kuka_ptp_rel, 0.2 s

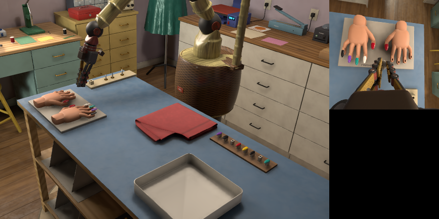R joints 5 34 22 77 1 28 -22, 765 -57 922, 33 -2 -94, 27 -95 12, 13. Torso joints 216. Camera 1233 1491 1661, -47 -74 -49, -85 52 3

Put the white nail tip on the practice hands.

PTP_REL {A1 1.73, A2 8.53, A3 -4.42, A4 -9.35, A5 0.14, A6 13.14, A7 1.95}
GRIP(8.6)
